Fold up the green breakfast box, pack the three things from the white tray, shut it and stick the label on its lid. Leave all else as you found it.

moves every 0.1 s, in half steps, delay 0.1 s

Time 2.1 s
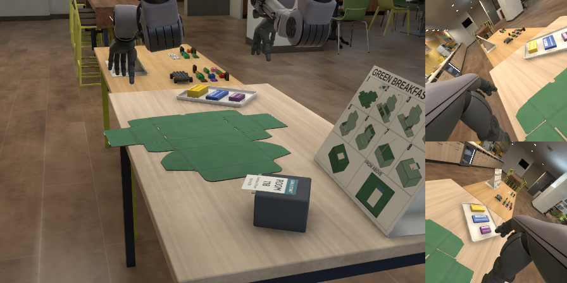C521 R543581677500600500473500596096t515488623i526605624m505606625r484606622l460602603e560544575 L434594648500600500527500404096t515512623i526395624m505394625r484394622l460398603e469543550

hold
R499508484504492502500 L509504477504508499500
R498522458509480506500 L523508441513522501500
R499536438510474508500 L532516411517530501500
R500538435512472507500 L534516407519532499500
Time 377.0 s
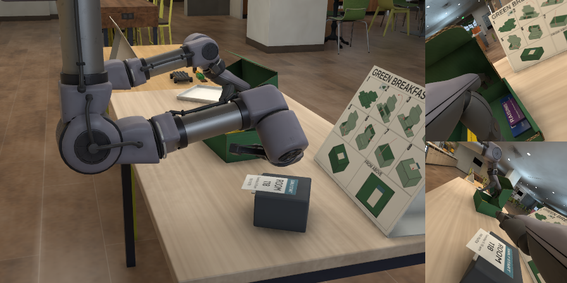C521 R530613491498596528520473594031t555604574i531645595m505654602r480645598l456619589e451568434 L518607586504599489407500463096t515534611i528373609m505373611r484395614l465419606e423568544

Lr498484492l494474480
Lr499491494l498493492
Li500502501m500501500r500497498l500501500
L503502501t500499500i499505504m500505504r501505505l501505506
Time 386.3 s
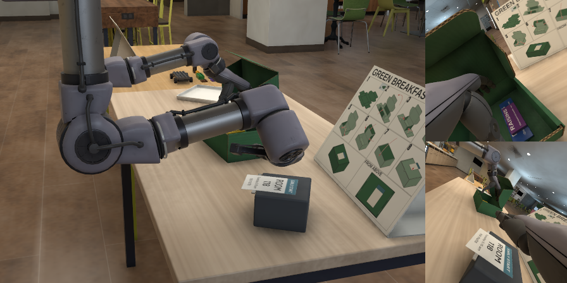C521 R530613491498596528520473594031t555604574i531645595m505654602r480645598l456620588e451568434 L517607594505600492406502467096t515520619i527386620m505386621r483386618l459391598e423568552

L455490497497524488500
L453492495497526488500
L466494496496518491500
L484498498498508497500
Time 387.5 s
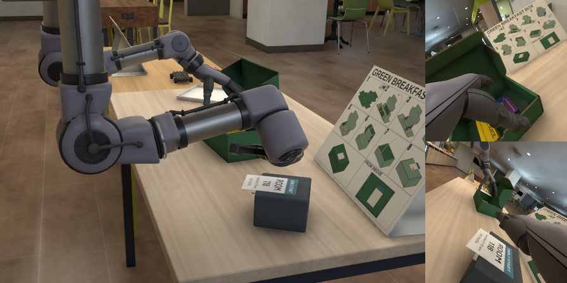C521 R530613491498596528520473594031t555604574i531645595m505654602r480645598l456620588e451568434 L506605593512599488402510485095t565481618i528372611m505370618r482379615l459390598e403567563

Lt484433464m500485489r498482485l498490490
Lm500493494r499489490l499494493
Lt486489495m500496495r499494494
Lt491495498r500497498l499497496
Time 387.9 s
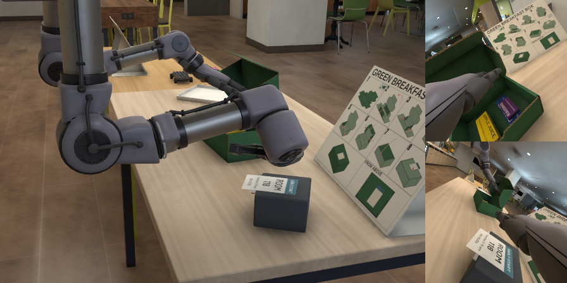C521 R530613491498596528520473594031t555604574i531645595m505654602r480645598l456620588e451568434 L506605593512599488402510485032t562400576i530357597m505349604r480357599l457382590e403567563

R513490491499502506500 L493508504498508494500
R536478478499506513500 L481522511497522485500
R550470471501508519500 L471532514497530481500r500499499
R554468469499510520500 L469532516497530481500r500499498
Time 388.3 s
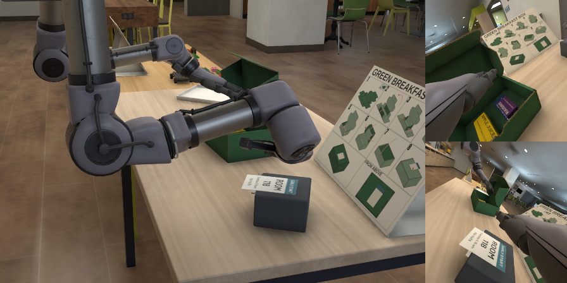C521 R535610488493596528524475594031t555604574i531645595m505654602r480645598l456620588e455568432 L504608594517597485402517496029t556396574i530357597m505347602r480355598l456381589e399565568

R554466469497510521500 L469532516495530482500
R552468470499508520500 L469534518494530480500
R551468468499508520500 L470534520494530480500r500499498
R553466467499510520500 L469534518497532481500
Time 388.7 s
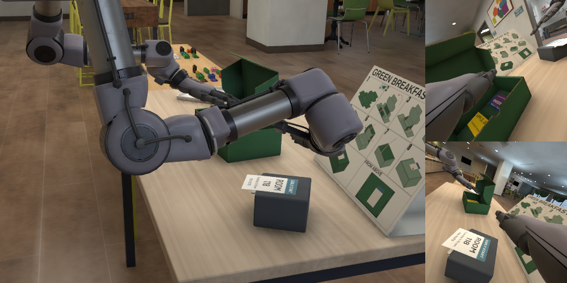C521 R546602481480594528534480592031t555604574i531645595m505654602r480645598l456620588e470565425 L497615597527593477407531518029t555396574i530357597m505347602r480357599l456381589e390557583

R554468469499510520500 L472532516497532481500
R554468469499510520500l500499501 L471534517494532480500
R539474476500506514500l500502497 L480522513494522484500r500497497
R517488489499502506500 L492508506497510492500
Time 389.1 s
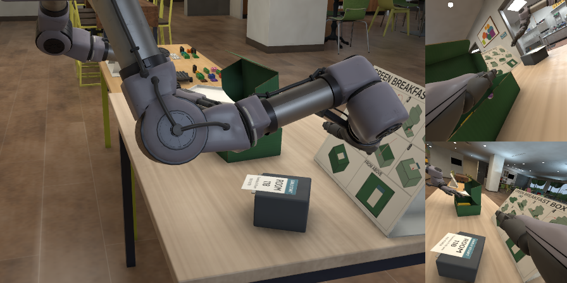C521 R557595474468590529543486589031t555604574i531645595m505654602r480645598l456619589e484560420 L491622601534588468419545537029t555396574i530357597m505347602r480357601l456381589e394553593

Lr500497497
Lr500498497
hold
R502500499 L503500498
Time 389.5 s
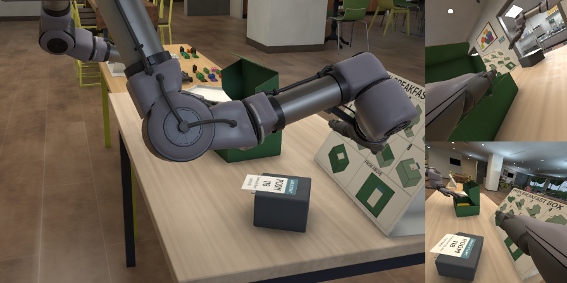C521 R557594473467590529544487589031t555604574i531645595m505654602r480645598l456620588e486559420 L491622601535587466420547538029t555396574i530357597m505347602r480355598l456381589e395552594

L506500494501502502500r500499498 B500501502
L509500489r500499498 B501503505
L512500485500502500500r500498497 B501505508
L515500483500504500500r500498497 B501506510
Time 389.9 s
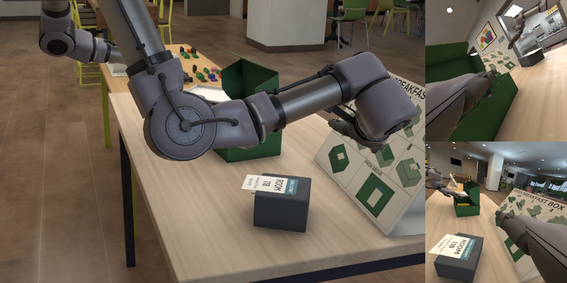C521 R558595475467590529543487590031t555604574i531645595m505654602r480645598l456620588e487559420 L491623601534588466420546539029t555396574i530357597m505347602r480358601l456381589e395553594

L518500476500506500500 B502507512
L522500471500506500500 B502508514
L527500468500506500500 B502509516
L528500462500506500500 B503510518
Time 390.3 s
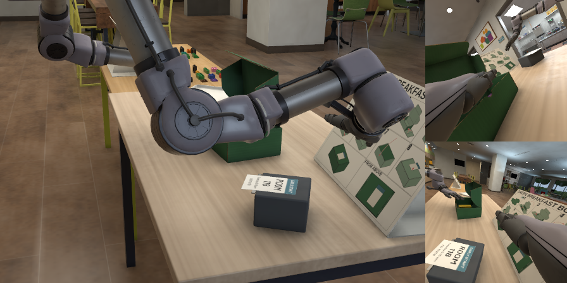C521 R558594484466590527539487591031t555604574i531645595m505654602r480645598l456620588e489559426 L491623601534588466420546539029t555396574i530357597m505347602r480358601l456381589e394556592

L528500459500508500500 B503511519
L534500458500508500500 B503512520
L534498458500508500500 B503512521
L535498455500508500500 B503512522
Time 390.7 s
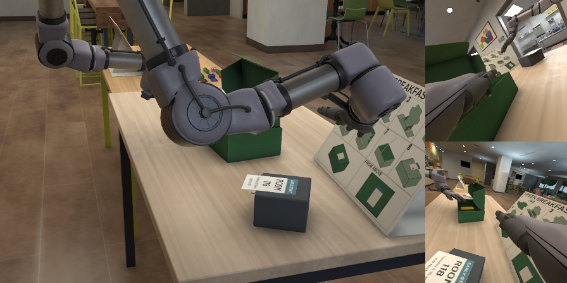C521 R558595497464590525534487593031t555604574i531645595m505654602r480645598l456620588e492559435 L491623601535588466420546539029t555396574i530357597m505347602r480358601l456380589e394560589

L537500451500510500500 B503513523
Rl500499501 L537500451500510500500 B503514523
Rl500502497 L534500453500508500500 B503513523
L535500452500508500500 B503513523
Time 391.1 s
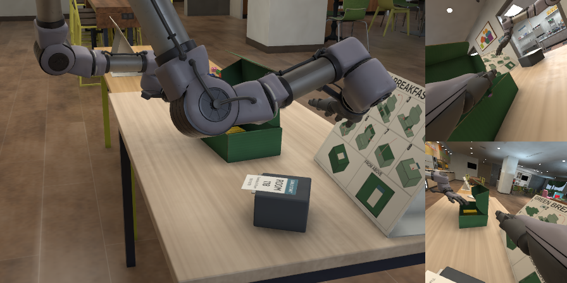C521 R556595512462590522527487595031t555604574i531645595m505654602r480645598l456619589e495559445 L491623601535588466420546539029t555396574i530357597m505347602r480358601l456380589e395564585

L537500454500508500500 B503513522
L535500455500508500500 B503513522
L532500457500508500500l499498497 B503512521
L529500461500508500500 B503511519
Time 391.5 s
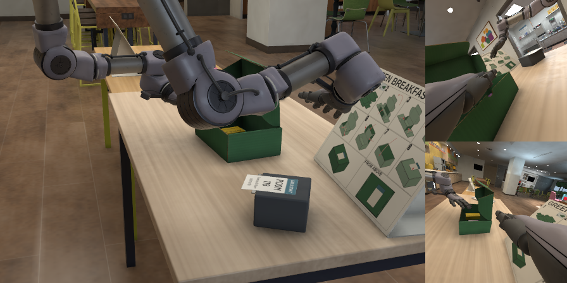C521 R554595527461590520520487597031t555604574i531645595m505654602r480645598l456620588e498559456 L491623601535588467420546538029t555396574i530357597m505347602r480358601l456380588e396567582

L529500461500508500500 B502510518
L527500465500508500500 B502510517
L523500470500506500500 B502509515
L519498475500504500500 B502507513
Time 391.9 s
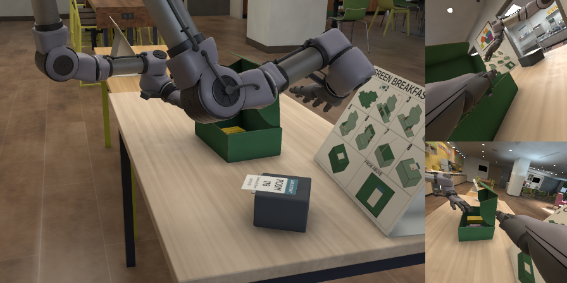C521 R551595538460590518515487598031t555604574i531645595m505654602r480645598l456620588e499559465 L490623601535588466420546538029t555396574i530357597m505347602r480358601l456380589e398568579

L517498479500504500500 B502506510
L512500482 B501505508
L509500489500502500500 B501503506
L504502492
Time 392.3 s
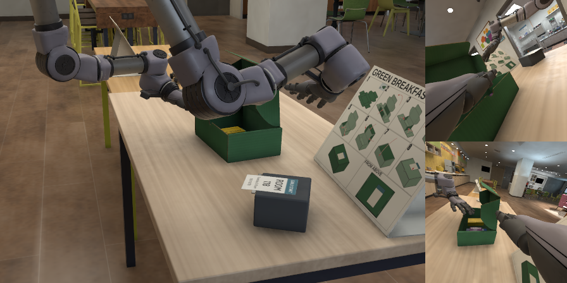C521 R549594545459590517512487598031t555604574i531645595m505654602r480645598l456620588e500559470 L490622602535588467420546538029t555396574i530357597m505347602r480358601l456380589e399568578

hold
hold
hold
hold
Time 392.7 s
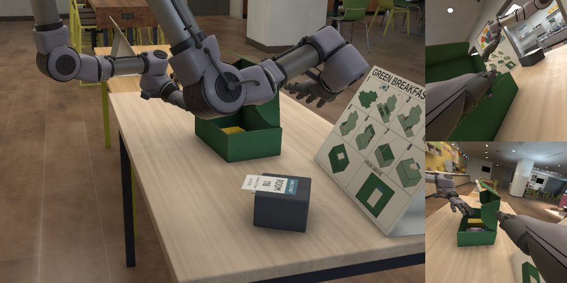C521 R549595545459590516512487598031t555604574i531645595m505654602r480645598l456620588e500559471 L491623601535588467420546538029t555396574i530357597m505347602r480358601l456380589e399568578

hold
R508474538l500499501 L498518501500502500500
R517448573500502500500l500502497 L498536501
R518440589 L502532506
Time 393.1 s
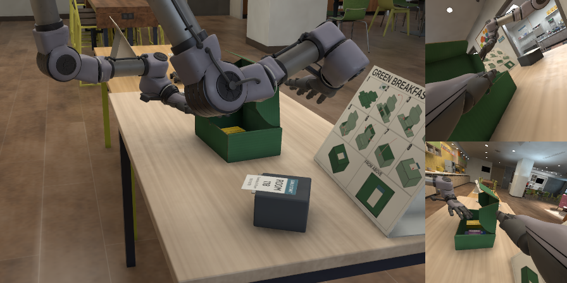C521 R551591550459590517512487598031t555604574i531645595m505654602r480645598l456619590e501559474 L490626601534588466420546539029t555396574i530357597m505347602r480358601l456380588e400568578

R509448583500502500500 L500522500
R486474572500502500500 L498518497
R461502557500502500500 L498514501
R447512543500502500500 L498514501
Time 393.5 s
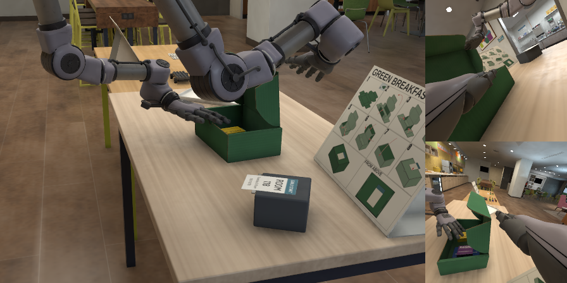C521 R550583568459590517514487598031t555604574i531645595m505654602r480645598l456620588e502557492 L491630601535588466420546539029t555396574i530357597m505347602r480358601l456380588e401568580

R446512524500502500500 L498512501
R446510502 L499512498498500501500
R442512486
R438522476
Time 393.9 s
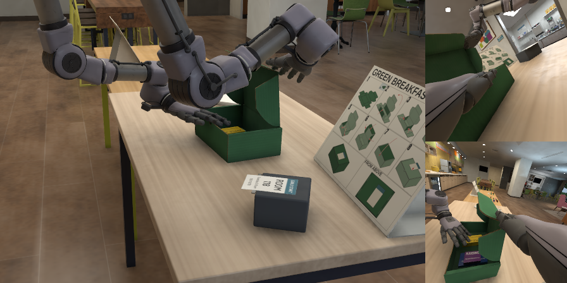C521 R538585572460590518515487598031t555604574i531645595m505654602r480645598l456620588e491562497 L491632602535588468421546540030t555396574i530356596m505347602r480358601l456380588e402567581

R444532477501498502500
R462538494503488505500i500499501
R486540512506476508500
R502540521508468512500
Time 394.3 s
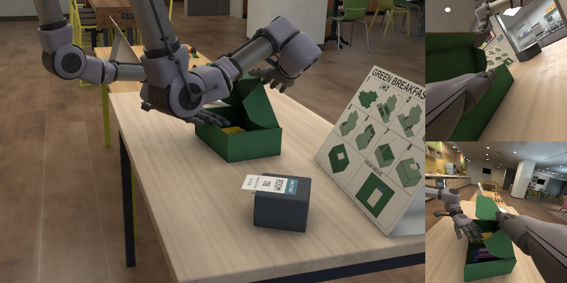C521 R528592569457589517509486599031t555604574i531645595m505654602r480645598l456620588e482565493 L491632602535588468421546540030t555396574i530356596m505347602r480358601l456380588e402567581

R505542526508466512500i500499501 Li500501502
R508544533506468508500t502500500i500497503
R506546537502472506500t494502500i500498502 L495506496i500501501
R502530525499484503500t495502500 L495490496i499504504
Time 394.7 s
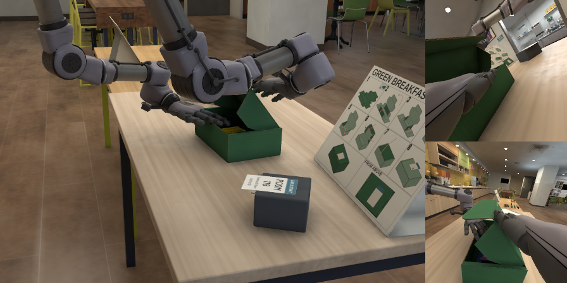C521 R529601575446584509486480597032t561602574i530643597m505654602r480645598l456620588e493560502 L491631602535588468421546540030t555396574i531355595m505347602r480358601l456380588e402567581

R500512507497496499500t493503501 L493474497i499505505
Rt490504501 L478470503492498503500i499505504
Rt489504501l500499501 L461474509491496504500i500498496
Rt489504501l500502497 L447482511494494502500
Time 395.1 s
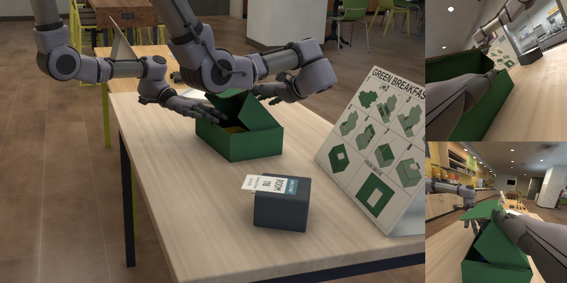C521 R529604577445584507481480596032t562601574i530643597m505654602r480645598l456620588e497556508 L488626602534587465419546537026t555396574i529363604m505347602r480358601l456380588e399568580

Rt489504501 L438486508501494497500i501494493
L423490503507494493500
R500502500t486505501 L416494501515492490500l500498497
Rt489504500 L411496499518492488500
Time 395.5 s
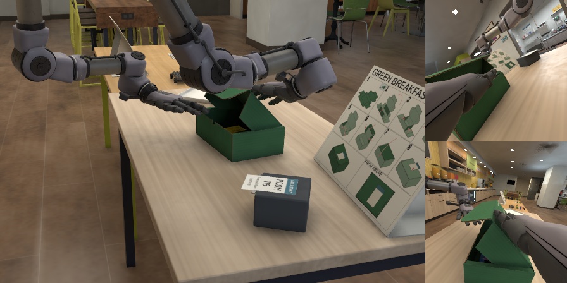C521 R530603577446584507481480596030t558603574i530643597m505654602r480645598l456620589e497556508 L473623604538587469419548534028t555396574i530360601m505347602r480358601l456379588e383568579

Rt491503500 L418492497517494486500
R496506498498502497500t491503500 L457468478510496493500
R493510497499502496500i500500501 L497446456504498502500
R494512494500502493500t491503500 L522440447502500503500
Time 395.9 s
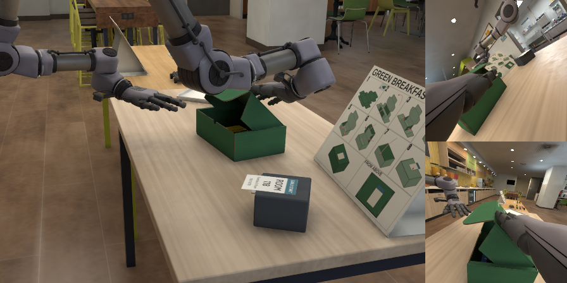C521 R529604577447584507481480596028t552605575i530644596m505654602r480645598l456620588e496557508 L460618601545587480420549536028t555396574i530359601m505347602r480358601l456380588e361563576

R491512494502500492500t503499500 L530442451502500503500
R489514495502500492500t506498500i500499501 L550460467
R492512496500500493500t506498500i500498502 L567476482
R497506499500500493500t501499500 L550488493
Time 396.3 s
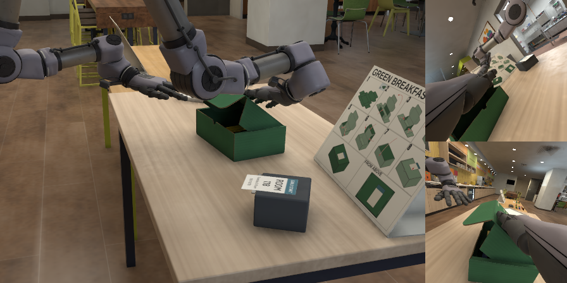C521 R527607576451587509480479596029t553605575i530644596m505654602r480645598l456620588e492559506 L469608592543588481419547536028t555396574i530359600m505347602r480358601l456380588e367565561

Rt501500500
Rt501500500
hold
Rt501500500
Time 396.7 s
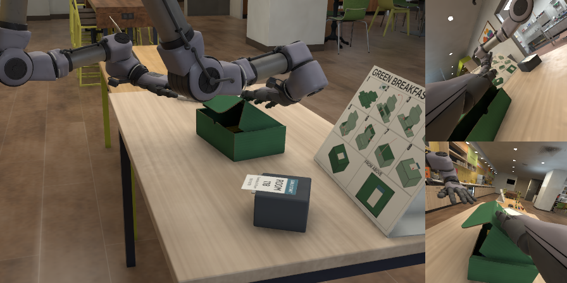C521 R527607576453588509480479596028t555604574i530642599m505654602r480645598l456620588e491560506 L473607592543588481419547536028t555396574i530359600m505347602r480358601l456380588e375567559

Rt501500500i500501497 L503504501
Ri500501497 L514524500500494500500
Rt501500500i500501496 L527542501500490500500
Ri500502496l500499501 L528544503
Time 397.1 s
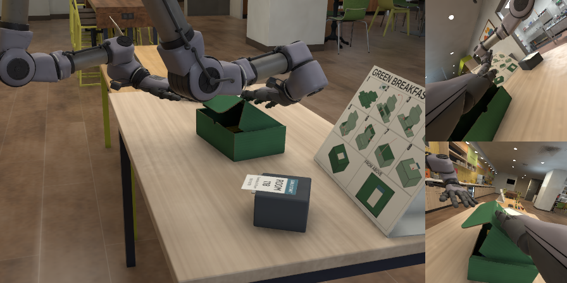C521 R527607576453588509480479596029t556604574i530642599m505654602r480645598l456620588e491560506 L475611592543588482418547534028t555396574i530359600m505347602r480358601l456380588e376567558

Ri500502495l500502497 L524538511500498500500
Rt501500500i500500497 L521530513
Rt499500500i500500501 L521526510r500498497
Ri500501501 L520522508r500498497l500499498
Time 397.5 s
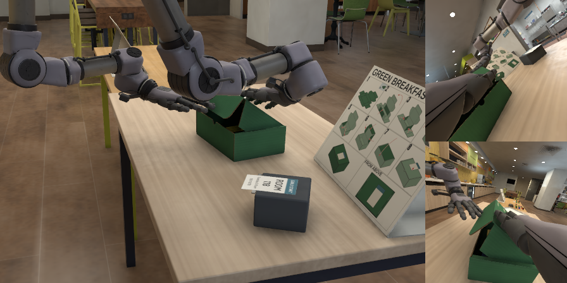C521 R527607576453588509480480596030t558603574i530643594m505654602r480645598l456620589e491560506 L480618594544588483418547532028t555396574i530359600m505347602r480357600l456379587e382568560

Rt497501500 L521518510r500498496
Rt498501500i500499502 L521514510r500497496l500498497
Ri500498502 L520512508r500497495
Rt502499500 L511510505r500497495
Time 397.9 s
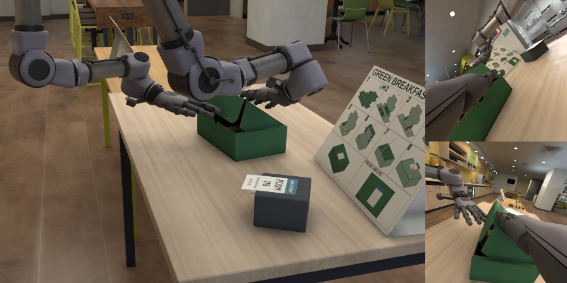C521 R527607576453588509480480596030t555604574i530644595m505654602r480645598l456620588e491560506 L485622596544588483418548532028t555396574i530359600m505347602r480356599l456380588e387568562

Rt501500500i500499501 L504504502r500498495l499498496
Ri500499502 Lr500498495
Rm500499501 Lr500497493
Rm500499500 Lr500499496
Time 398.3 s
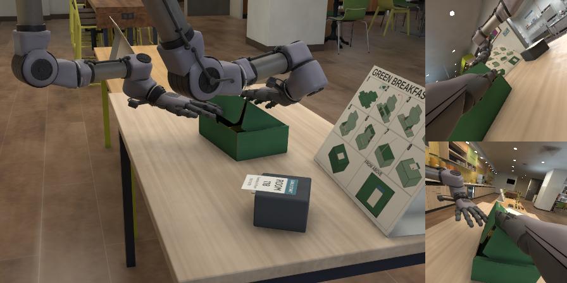C521 R527607576453588509480480596030t556604574i530644596m505654602r480645598l456620588e491560506 L486623596544588483418547532028t555396574i530359600m505347602r480354595l456379587e389569563

R500500500500498500500i500499501 L503502501r500501500l500498498
R507500503501494494500 L507504503r500503505
R513498506502490489500 L509508503r500502505l500498497
R507502503504492488500i500498502 L509512503r500502504
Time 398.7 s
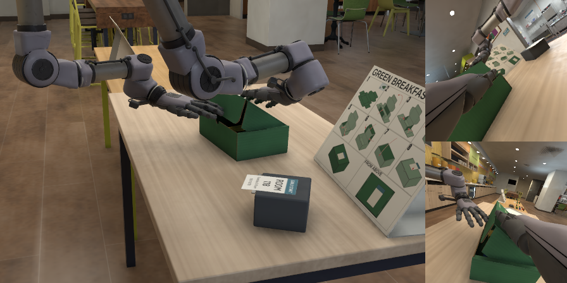C521 R528607577455589509477479595029t556604574i530644596m505653602r480645598l456620588e491559506 L486623596544588483418547532028t555396574i530359600m505347602r480354594l456378586e389569563

R497508499504496488500 L506512501r500501503l500498497
R492512496502498489500 L501510502l500498498
R492514496503500491500 L501508502i500500499
R493514497503500491500 L500504500r500500501
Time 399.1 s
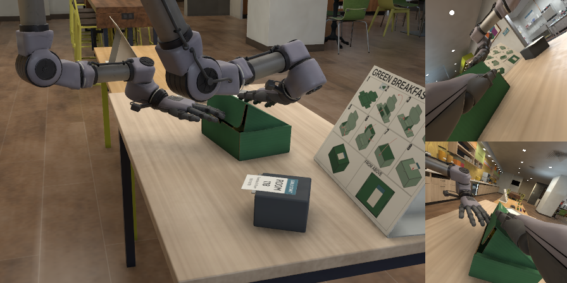C521 R528609577463592510473479594029t556604574i530644596m505653602r480645598l456620588e490560507 L487626597544588483418547533028t555396574i530359600m505347602r480356598l456378586e391569565

R493514497502498489500i500498503 L497504499i500500499l500499498
R496510498 L497502499i501496495r500499499
R499504498501500497500i500497503m500500501
R500502500i500499501 Ll500499498
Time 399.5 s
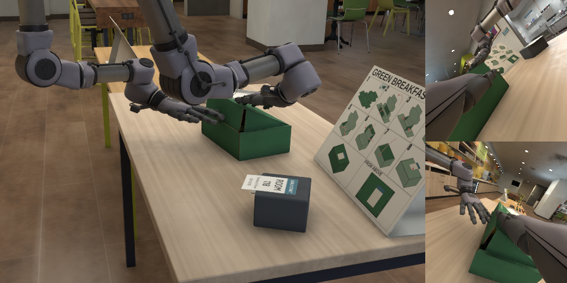C521 R527611576468594512472478593030t556604574i530644596m505653601r480645598l456620588e486562505 L486626596544588483418547533027t555396574i530361602m505347602r480357600l456378586e390569565

Ri500498502 Lr500498497l500499499
R500504500501498497500i500497503 Ll500498497
R498512501502500492500m500500499l500499501 Lr500498497
R498522504503502486500i500497503m500500499l500502497 L498498501
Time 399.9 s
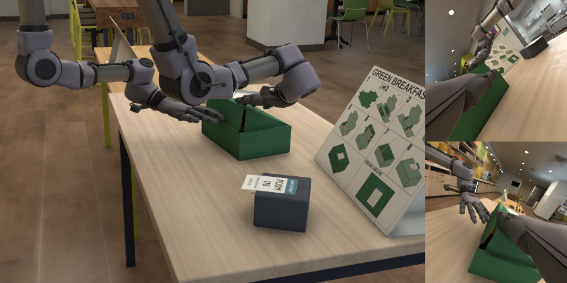C521 R528612576469594513472478593030t556604574i530644596m505654602r480645598l456620588e486562505 L487626596544588483418547533028t555396574i530360601m505347602r480358601l456378586e390569565

R498526504504500485500i500497504m500499500 L482496502r500496494
R498526501504500485500m500500501 L465494502r500496494
R496526501501500487500 L455490501500502500500r500497496
R497524502502500489500 L450484500
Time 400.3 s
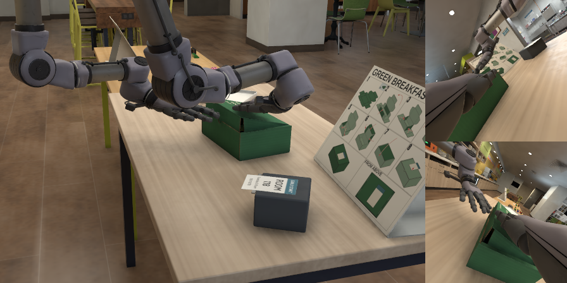C521 R527617577479596517470477593029t556604574i530643598m505654601r480645598l456620588e482563504 L482625597544588483418547533028t555396574i530360601m505347602r480357600l456379587e386569565

R501520504503500491500i500498502 L440474497
R499520503502500492500m500501499 L438472493
R499518503502500492500 L461484495r500497497
R501516504500500493500i500499500
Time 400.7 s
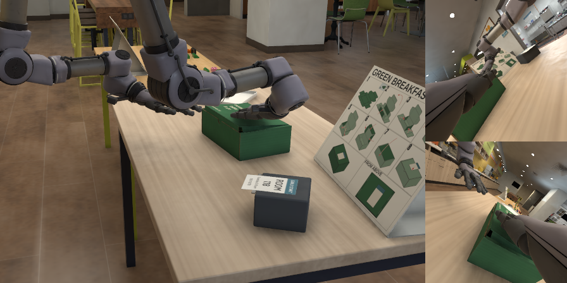C521 R527621578485597519468477592029t556604574i530642599m505655601r480645598l456620588e480564504 L469620596544588483418547533028t555396574i530360601m505347602r480357601l456379587e373567564

R502514503501500494500m500500499 Lr500497497
R501514502499500496500m500499501 Lr500498497
R500510500i500500501
Rm500498502
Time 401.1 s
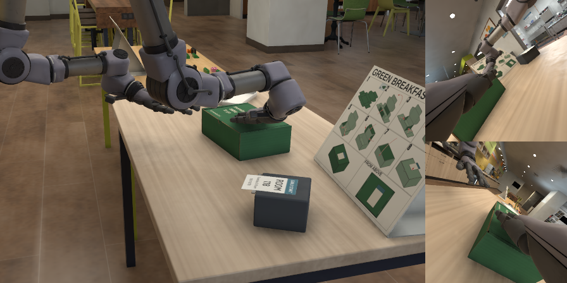C521 R528624578489597520467477592029t556604574i530641598m505654601r480645597l456620588e480564504 L469620596544588482418547533028t555396574i530360601m505347602r480356598l456379587e371566564

Ri500501499m500499500 Lr500499498
Ri500501499m500498501 Lr500499498
Rm500500499 Lr500498497
Rm500499500 Lr500498497
Rm500499500 Lt501500500r500499499l500499499
Rm500500498 Lt512509505i500503502m500503503
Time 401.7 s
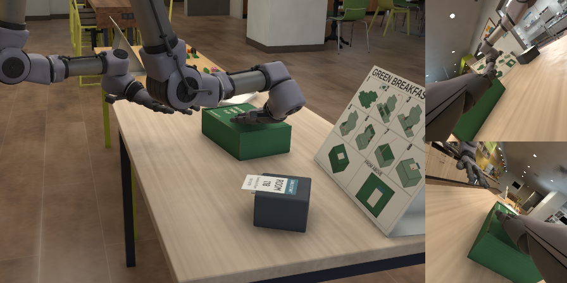C521 R528624578489597520467477592029t556604574i530643597m505653602r480645597l456620588e480564504 L469620596544588482418547533028t555396574i530360601m505347602r480358601l456379587e371566564

Rm500500497 Lt523535522i498514513m500514513r503526517l502508507
Rm500500498 Lt511565540i497522517m500531520r507576515l510545519
Rm500502495 Lt475586544i497528517m500536519r508596478l516576498
Rm500500497l500499501 Lt445581528m500530510r505568448l514568467
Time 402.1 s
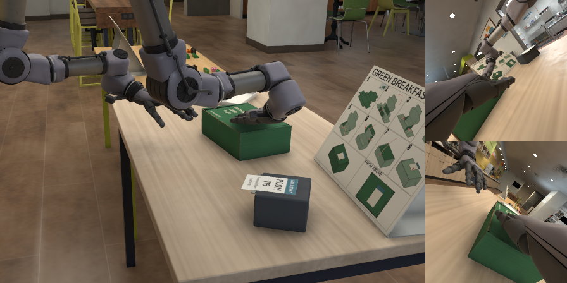C521 R528624578489597520467477592030t556604574i530643597m505654600r480645597l456620588e480564504 L469620596544588482418547533053t575443605i528379617m505370619r486414621l463409604e371566564

Rm500498502l500502497 Lt451552510m500517504r501525456l507536457
R500500500500500500500m500497505 Lt473527498m500507501l501508474
Rm500499504 Lt487510497m500502500r500500494
R500494500r500499501 Lt493504499r500500496l500500497
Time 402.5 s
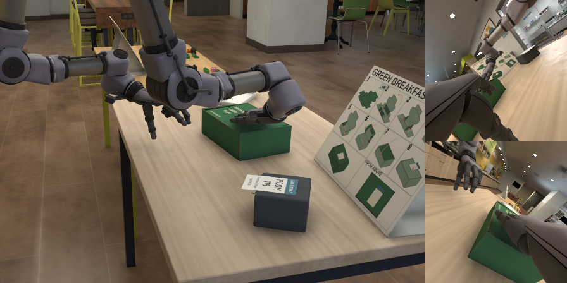C521 R528624578489597520467477592029t556604574i530643597m505654600r480645597l456620589e479564504 L469620596544588482418547533096t521510624i526394624m505393626r489460569l473463562e371566564

R498462501m500499502
R498430501 Lt498500500
R500416500
R502420499
